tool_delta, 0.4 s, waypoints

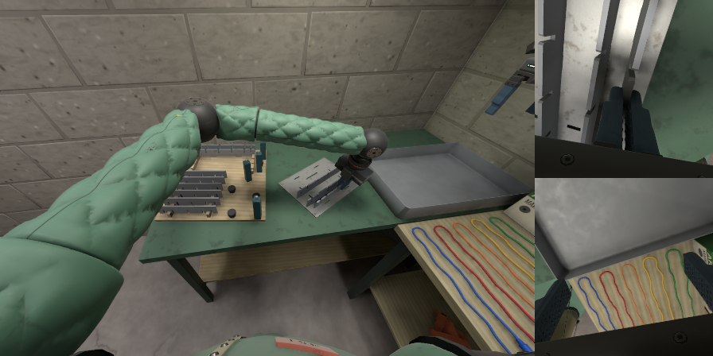R 688 220 501, 0 100 0, 100 0 3, 110. L 284 509 485, -9 99 12, 60 16 -78, 5. Base. Head -2 43. Camera 571, 0 69 72, 100 1 0

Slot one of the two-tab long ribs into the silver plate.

R500501501 L499504521500500500495 B500499500 E498499
